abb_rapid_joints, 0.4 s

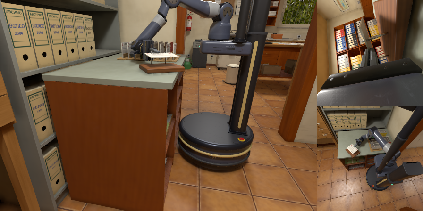R joints -33 86 51 74 98 -48, 366 453 860, -76 64 -8, 5 -6 -100, 3. Torso joints 533. Base. Camera 74 1410 968, 26 -89 -38, -96 -29 1
MoveAbsJ [-33.0,85.7,51.3,74.3,98.1,-48.2], vmax, fine, tool0;
g_MoveTo 3.1;
Set_torso [533.2];
Set_base [0.0,0.0,0.0];

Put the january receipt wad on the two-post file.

MoveAbsJ [-33.4,86.5,50.8,70.4,93.3,-47.7], vmax, fine, tool0;
g_MoveTo 13.1;
Set_base [0.0,0.1,0.0];
